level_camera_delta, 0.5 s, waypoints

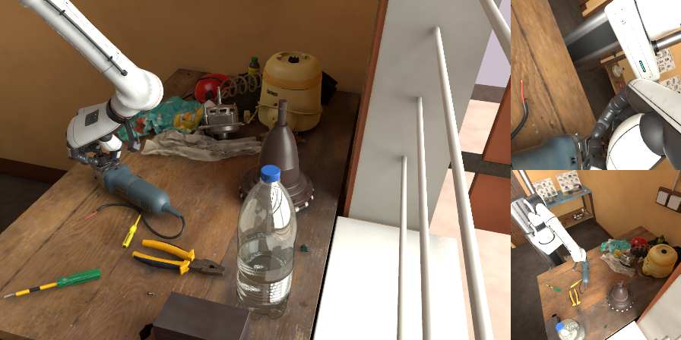R -380 681 1013, -5 91 42, -99 -1 -11, 0, tips 25 55 155, 26 76 157, 9 63 96, -14 59 85, -31 57 77. Base. Camera 1511, 2 56 83, 100 -3 0

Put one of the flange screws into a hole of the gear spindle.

R500500500500500500500t500502499i500497498m500500500r500500500l501500500 B500500500
